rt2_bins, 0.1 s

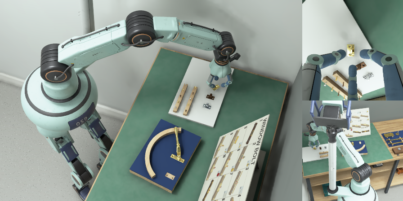R 406 493 55, 0 0 -100, 75 -66 0, 33, tips 0 -24 147, 22 12 146, -21 12 146. Base. Camera 983 -470 1550, -40 39 -83, 72 70 -2

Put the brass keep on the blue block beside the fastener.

0 128 128 123 128 128 128 210 128 128 128 128 128 128 128 128 128 128 128 128
